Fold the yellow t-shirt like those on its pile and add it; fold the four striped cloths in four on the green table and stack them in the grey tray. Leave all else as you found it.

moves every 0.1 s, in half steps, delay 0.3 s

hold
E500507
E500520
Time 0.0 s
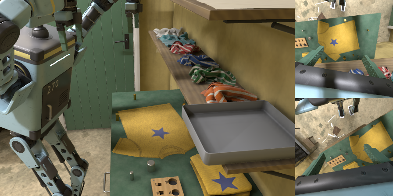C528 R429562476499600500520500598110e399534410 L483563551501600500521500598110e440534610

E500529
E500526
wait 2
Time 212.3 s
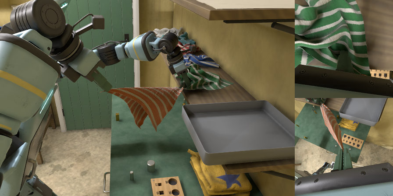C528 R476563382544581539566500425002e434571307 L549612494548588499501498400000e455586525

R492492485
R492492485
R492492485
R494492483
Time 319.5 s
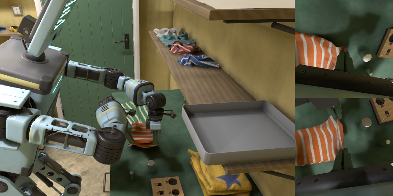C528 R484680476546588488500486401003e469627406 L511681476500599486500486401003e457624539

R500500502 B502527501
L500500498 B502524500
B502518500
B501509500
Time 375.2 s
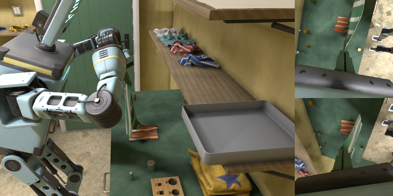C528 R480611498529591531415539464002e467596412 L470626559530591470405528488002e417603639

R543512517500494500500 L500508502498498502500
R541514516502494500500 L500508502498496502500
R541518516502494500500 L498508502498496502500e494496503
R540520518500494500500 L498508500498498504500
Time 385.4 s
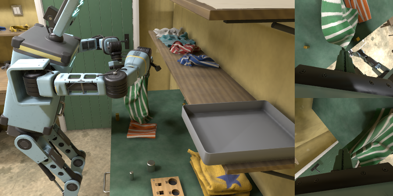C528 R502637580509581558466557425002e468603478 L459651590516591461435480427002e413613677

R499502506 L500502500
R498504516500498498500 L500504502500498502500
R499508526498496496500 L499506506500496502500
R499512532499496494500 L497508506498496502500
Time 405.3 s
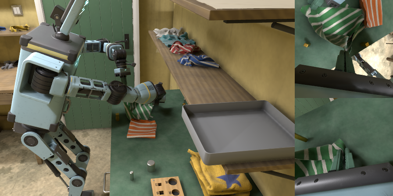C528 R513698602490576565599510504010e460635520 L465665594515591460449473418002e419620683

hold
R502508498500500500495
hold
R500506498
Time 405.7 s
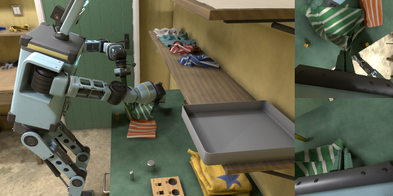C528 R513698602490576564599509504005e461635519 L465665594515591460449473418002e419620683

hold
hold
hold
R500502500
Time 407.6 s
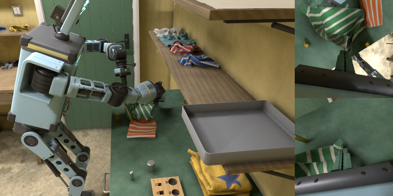C528 R513696601494577564600508501002e462635515 L466665595515591460449473418002e419620683

R494460499498518496500
R496460498498518496500
R496466498498516496500
R496472500498512496500
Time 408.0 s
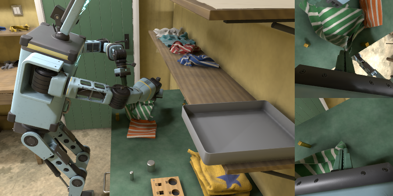C528 R512688601504578562599504489002e466633506 L466665595515591460449473418002e419620683

R498480500498510498500
R498484500498508498500
hold
hold
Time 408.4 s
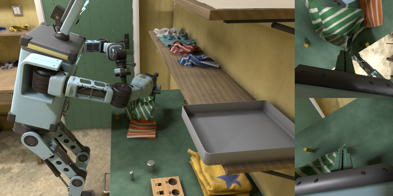C528 R512681601513579560598500478002e469628500 L465665595515591460449473418002e419620683

hold
hold
R500492502 L498498502
R498484504500502500500 L497496506
R496476504 L495494508
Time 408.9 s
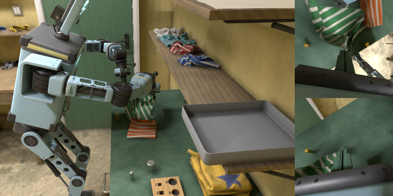C528 R511680601516579559597499476002e469627499 L465665595515591460449473418002e419620683

R492470503500504500500 L493494509
R492458503 L491492511
R490452503502504502500 L491490513
R488450501500506502500 L493490513
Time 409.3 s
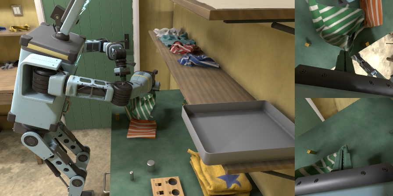C528 R511677601516579559597499475002e470625499 L465664596515591460449473418002e418619684

R490450501500506500500 L493490509
R490450499500506500500 L495490506
R490450497500506502500 L498490502500502500500
R491450493500506502500 L498490500500504498500
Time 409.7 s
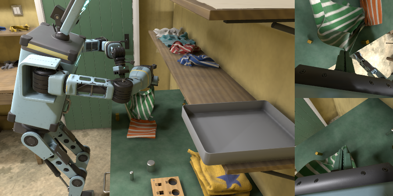C528 R509667602518579559596500471002e471620498 L463662598515591460449473418002e415618686

R491450491500506500500 L496490500498504496500
R489450489500506500500 L496490500498504498500
R489450489500506500500e503466486 L496490500498506498500
R492452485500506500500e504464484 L498490500498506498500
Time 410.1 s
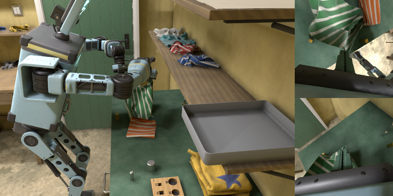C528 R507655601520579558594501467002e473614496 L462660599515590460448473419002e414617686

R492454485500508500500 L500490500498504498500
R490454483500508500500 L500492500500506496500
R490450483500506500500 L500490500501506494500
R488454481498506502500 L500492498500506496500
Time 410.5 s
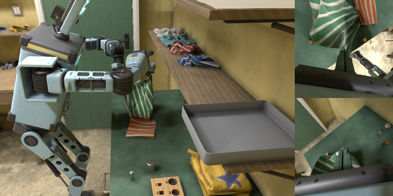C528 R504644598523579557593500463002e473607492 L461658599516590458444473422002e413616687

R488456479498508502500 L502492496500508496500
R486456476498508502500 L503492494501508494500
R487456474498508502500 L503492494501508494500
R487458474498508500500 L503494494501508494500
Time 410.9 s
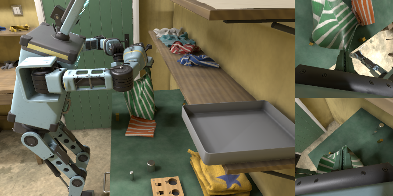C528 R502634595526579555591500458002e474601489 L461656599517589458440475424002e412616687

R487460472498508500500 L503494492503508494500
R487462468498508502500 L503492490503508494500
R487464467498508502500 L503490490501508494500
R486466464498508502500 L503490492501508494500
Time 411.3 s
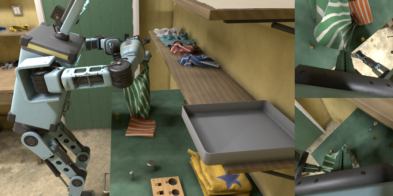C528 R499624589529580553588500452002e473595485 L462654597518589457434479428002e413615687

R486466462498510502500 L503490492503508494500
R488468461500510502500 L505490490503508494500
R490472457500510502500 L505490490502508496500
R491474455498510502500 L503490490502508496500
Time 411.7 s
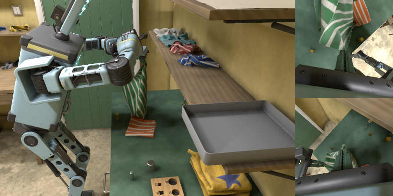C528 R496616582531581550585500447002e472590480 L463652595520588457429483432002e415615686

R489474455498510500500 L503488490503508494500
R491478455498510500500 L503490490503506494500
R491480453498510502500e488484465 L503490488502506496500
R491482453498510502500e486484460 L503490488502506496500
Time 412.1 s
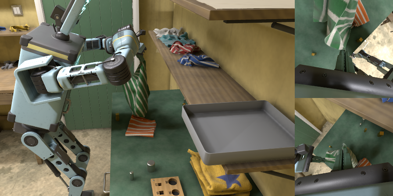C528 R494609572534582547580501441002e470586473 L464650593520588458424486436002e418615685

R493484453498508502500e486486464 L505490490502506496500
R494486457500508502500 L503490490500506496500
R494488465500506500500 L503492492500506496500
R497496474498504500500 L503496494
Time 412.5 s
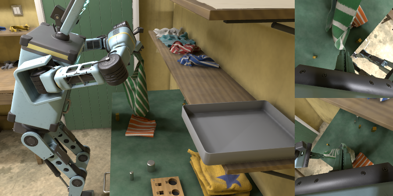C528 R491605562537582543576500435002e468582465 L464648591521588458421490439002e421614683

R498496482498504500500 L502496496502502498500
R499498490
hold
hold
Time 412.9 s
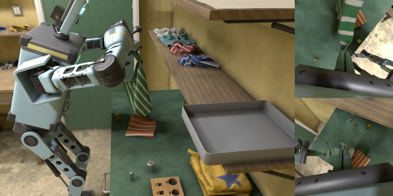C528 R490602554538583541573500432002e465581458 L465646589522588458419493442002e423613682

hold
hold
hold
hold
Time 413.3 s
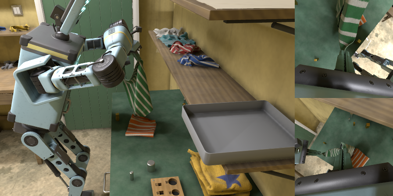C528 R490602553539583540572500431002e465581458 L465646589522588459418494442002e424613681

hold
hold
hold
hold
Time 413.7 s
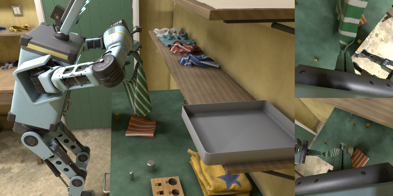C528 R490602553539583540572500431002e465581458 L465646589522588459418494442002e424613681

hold
hold
hold
hold
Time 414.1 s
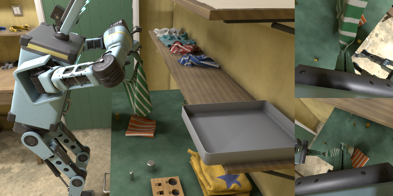C528 R490602553539583540572500431002e465581458 L465646589522588459419494442002e424613681

hold
hold
hold
hold
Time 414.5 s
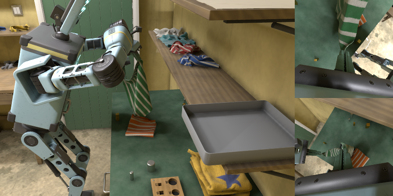C528 R490602553539583540572500431002e465581458 L465646589522588459419494442002e424613681

R500500502 L500500502 B500499500
R499500506 L500500504 B500498500
R501500506 L499500506 B499497500
R501498508 L501500510 B499495500
R501498512 L501500512 B499494500
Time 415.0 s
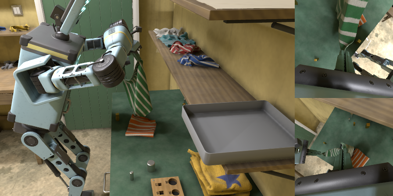C528 R490602553539583540572500431002e465581458 L465646589522588459419494442002e423613681

R503500514 L503500514 B499493500
R502502516 L502500516 B498492500
R500500518 L500500518 B498491500
R500498520 L500500520 B498490500
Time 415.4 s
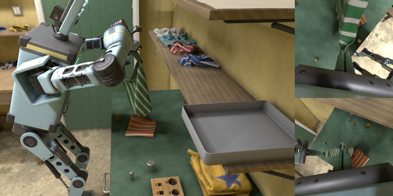C528 R490602553539583540572500431002e466581458 L465646589522588459418494442002e421613681

R502498522 L502500522 B498489501
R503500524 L503500524 B498488501
R503500526 L503500526 B498487500
R503500526 L501500528 B497486500
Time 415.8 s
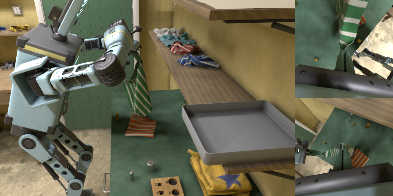C528 R490602553539583540572500431002e466580458 L465646589522588459418494442002e417613679

R501500528 L501500528 B497485500
R501498530 L503500528 B497485500
R503500530 L503500530 B497485500
R503502532 L503500532 B497484500
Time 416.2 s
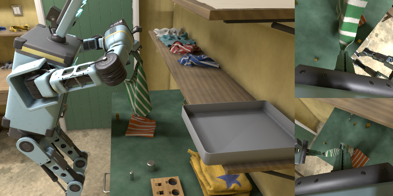C528 R490602553539583540572500431002e467580457 L465646589522588459419494442002e412612676

R503500532 L503500532 B497484501
R503498530 L503500532 B497484501
R503500532 L503500532 B497484500
R502500534 L503500532 B497483500
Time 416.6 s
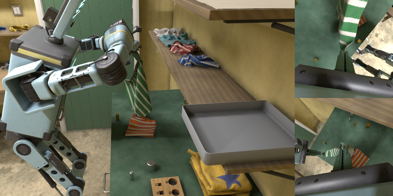C528 R490602553539583540572500431002e468579457 L465646589522588459419494442002e406611671

R503500532 L503500532 B497483500
R503500530 L503500532 B497484500
R503500530502500500500 L503500532 B497485500
R503500532 L503500532 B497485501
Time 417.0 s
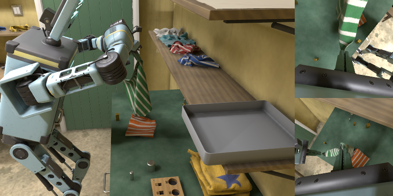C528 R490602553538583540572500431002e468578457 L465646589522588459419494442002e399610666

R503500530 L503500530 B497485501
R503498528 L503500528 B497485500
R501498526 L501500526 B497486500
R501500526 L501500526 B497487500
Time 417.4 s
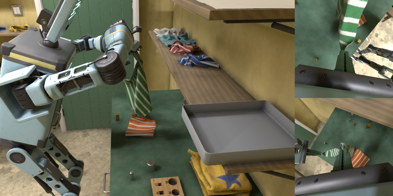C528 R490602553538583541573500431002e467578457 L465646590522588459419494442002e394609661

R501500524 L501500526 B498488500
R501500524 L502500522 B498489500
R504500521 L504500519 B498490500
R502500518 L502500518 B498491500
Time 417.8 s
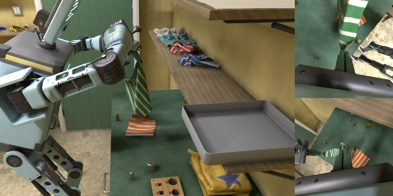C528 R490602553538583541573501431002e466577456 L464646589522588459419494442002e389608655

R500500516 L500500516 B498492500
R500500514 L500500514 B499493501
R501500512 L501500512 B499494501
R503500508 L501500510 B499496500
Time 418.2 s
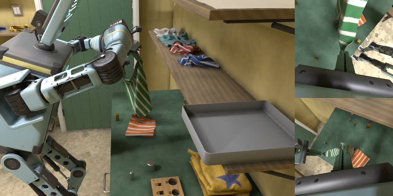C528 R490602553538583541573501431002e465577456 L464646589522588459419494442002e387608651

R501500506 L501500506 B499497499
L500500504
hold
hold
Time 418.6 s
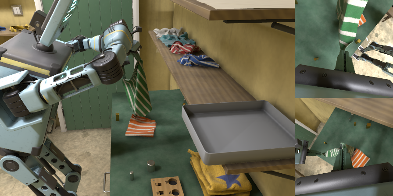C528 R490602553538583541573501431002e464577456 L464645589522588459419494442002e385607649

hold
hold
R500498496500502500500 L500496498
R499496490 L501494494500502498500
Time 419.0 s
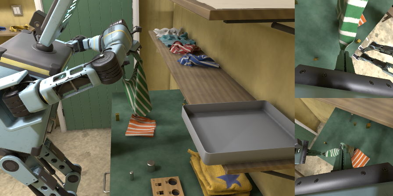C528 R490602553538583541573501431002e464577456 L464646589522588459419494442002e385607648

R500494486500504500500 L503490492502504496500
R498494480500506502500 L503488488502506496500
R499492476498506502500 L504484486502508496500
R499490472498506502500 L504482484502508496500
R499490470498508502500 L506480485502508496500
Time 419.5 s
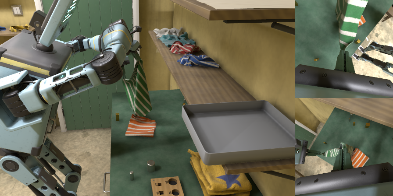C528 R489602551539583540571501430002e464577455 L465644588523588459418495443002e385607648

R499490470498510502500 L506478483503508494500
R497490470498508502500 L504478482503508494500
R497488470498508500500 L504482484502508496500
R499490474500506500500 L504484486500508496500
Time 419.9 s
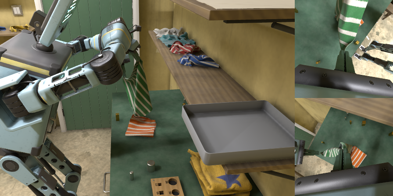C528 R489600545540584537568501426002e464575451 L465640585523589460415499448002e389608648

R498492480500506502500 L503486488500506496500
R500496484 L503488490502504498500
R499496490498502500500 L503492494502504498500
hold
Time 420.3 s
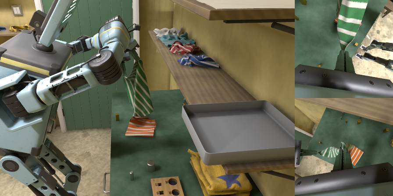C528 R489597539541584534564500423002e464573446 L466636582524588460412502453002e392607647

R500500498500502500500 L500500500
R500500500
hold
hold
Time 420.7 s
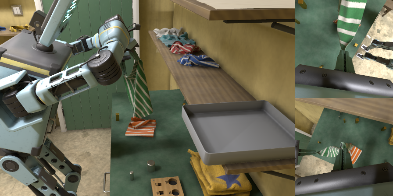C528 R489596536542585533562500422002e464573445 L467634580524588460411504455002e394607646

hold
hold
hold
R504502504
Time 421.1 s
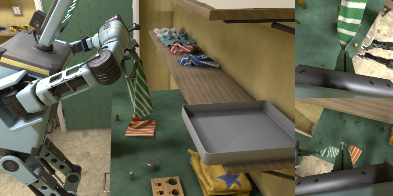C528 R489596536542585533562500421002e464573445 L467634580524588460411504455002e394607646

R507502509 L500500500500498500500
R513504513500498500500 L500500500498498502500
R516506518500498498500 L500500500498498502500
R522510523502498498500 L502502500498496504500
R525510527502498498500 L502504502498494504500
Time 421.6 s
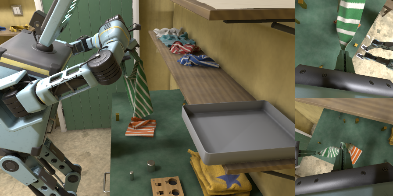C528 R489597537542585533562500421002e464573446 L467634580524588460411504455002e394607646

R525514527500496498500 L502504502498494504500
R525516527502496498500 L502504502500494504500
R525518525502496498500 L502506502500494504500
R528518521 L502506502498494504500
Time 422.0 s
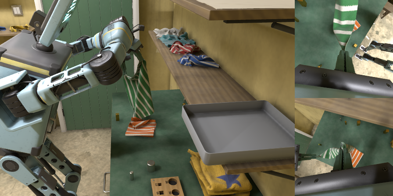C528 R494599542541584534563500422002e464575450 L467635580523588459412501452002e394608646

R526518521502498498500 L502506502498494504500
R526520521502496498500 L502508504498494504500
R526522517502496496500 L504508504498494504500
R527524515502496496500 L504508504498494504500
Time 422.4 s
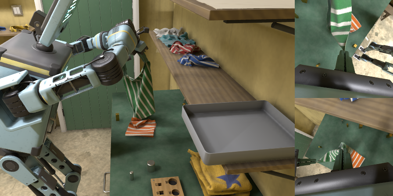C528 R500603547541584536565500424002e465578455 L467636581523588459415498448002e394608646

R525526513502494496500 L501510506498492504500
R525528513504494496500 L501514508498492504500
R523528511504496496500 L501514510497492506500
R523530509502496496500 L501514510497494506500
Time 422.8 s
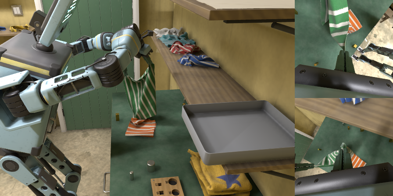C528 R505607552542582538568500426002e465581458 L468638582522588458417494444002e394608646

R519526508502496496500 L501514510498494504500
R513522506502496496500 L501512508
R510516503502498498500 L501508506500496502500
R508510501 L502506504500496502500
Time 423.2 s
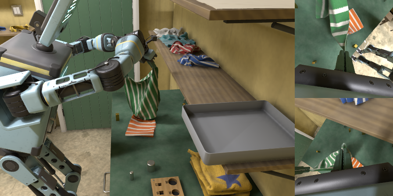C528 R511614554542580542570500429002e466586459 L468641584521588458421490439002e393609647

R504506500
hold
hold
hold
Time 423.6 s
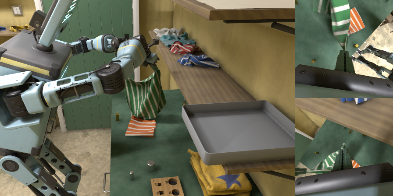C528 R513618555542579544572500430002e467589459 L469643585521588458423488437002e392609647

L500500500
hold
hold
hold
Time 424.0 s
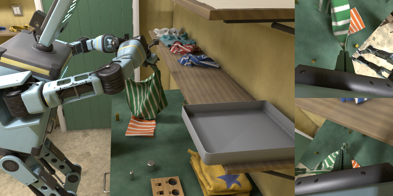C528 R513618555543579544572500430002e467589459 L469643585521588458423488437002e392609647

hold
hold
hold
hold
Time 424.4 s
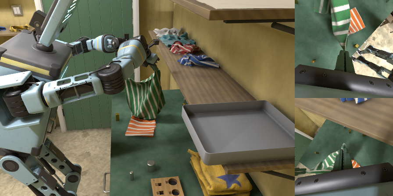C528 R513618555542579544572500430002e467589459 L469643585521588458423488437002e392609647

R498496500
R494490497 L500498500500502500500
R489484495500502500500 L498496500500504498500
R485480492500504502500 L498496500500504498500
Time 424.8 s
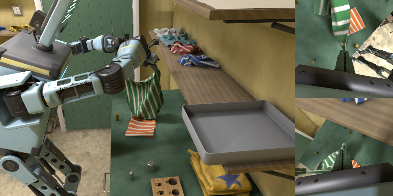C528 R513618555543579544572500430002e467589459 L469643585521588458423488437002e392609647

R481474492498504502500 L498494498502506496500
R477468487498506502500 L498492498502506496500
R475468485498506504500 L498492498502506496500
R476470483498506504500 L498492496502508496500
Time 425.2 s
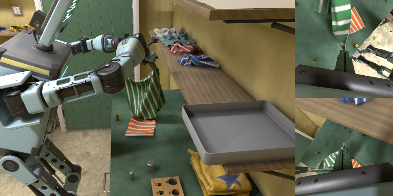C528 R511615554543579543571500429002e467587458 L468642585521588458422489439002e392609647

R476470483498506502500 L498490496503508494500
R478470481498506502500 L496490496503508494500
R478472477496506504500 L497488494503508494500
R479474476496508504500 L499488492503510494500
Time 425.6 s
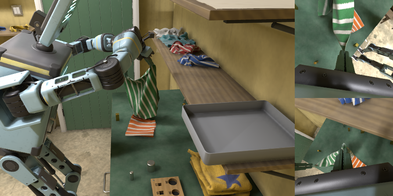C528 R506608551543581540568500426002e466582456 L468641585521588458418493443002e392609647

R477476473498508504500 L501488492505510494500
R477482469498508504500 L501486490505510494500
R480488466497510506500 L501484488503512492500
R480492464499512508500 L502482486505512492500
